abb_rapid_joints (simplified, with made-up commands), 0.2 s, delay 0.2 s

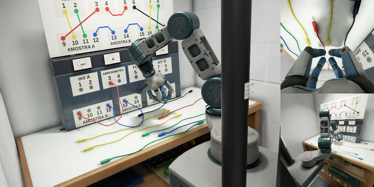R joints 37 -64 21 104 51 57 26, 544 -110 79, 1 -46 -89, 73 -60 33, 19, tips 0 -19 157, 19 0 157, 0 19 158, -19 0 157. Torso joints 582. Base. Camera -341 549 441, 83 -49 -28, -53 -84 -10
MoveAbsJ [37.3,-64.4,20.7,103.6,51.5,57.5,25.9], v10, fine, tool0;
g_MoveTo 19.2;
Set_thumb [0.0,-18.9,157.4];
Set_index [18.7,0.0,157.1];
Set_middle [0.0,19.3,157.6];
Set_ring [-19.2,0.0,157.3];
Set_torso [582.1];
Set_base [0.0,0.0,0.0];

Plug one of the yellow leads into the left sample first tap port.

MoveAbsJ [39.8,-66.1,23.1,101.3,51.5,56.9,26.1], v50, fine, tool0;
Set_index [18.6,0.0,157.2];
Set_middle [0.0,19.6,157.3];
Set_ring [-18.9,0.0,157.1];
